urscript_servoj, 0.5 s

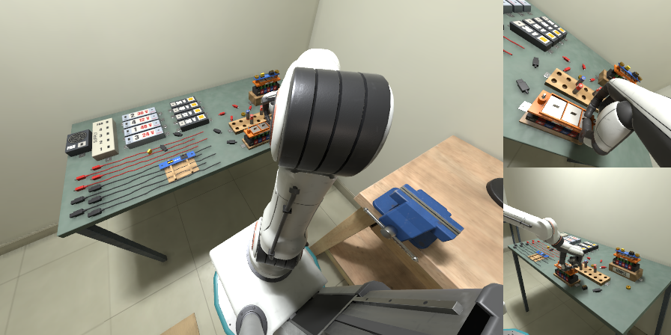R joints 44 -1 115 18 44 -63, 494 -303 76, -3 -1 -100, 98 -20 -3, 0, tips 24 54 154, 27 75 156, 9 64 89, -14 61 79, -31 59 72. Torso joints 351. Base. Camera 3 116 589, 50 -32 -80, -54 -84 0
servoj([0.7659, -0.0115, 2.0086, 0.3140, 0.7693, -1.1039])
rq_move(255)
set_thumb([0.024, 0.054, 0.154])
set_index([0.027, 0.075, 0.156])
set_middle([0.009, 0.064, 0.089])
set_ring([-0.014, 0.061, 0.079])
set_little([-0.031, 0.059, 0.072])
set_torso([0.351])
set_base([0.000, 0.000, 0.0000])

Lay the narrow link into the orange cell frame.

servoj([0.7633, -0.0166, 2.0043, 0.3037, 0.7764, -1.0955])
rq_move(246)
set_thumb([0.024, 0.047, 0.154])
set_index([0.026, 0.086, 0.156])
set_middle([0.009, 0.061, 0.100])
set_ring([-0.014, 0.058, 0.088])
set_little([-0.031, 0.058, 0.078])
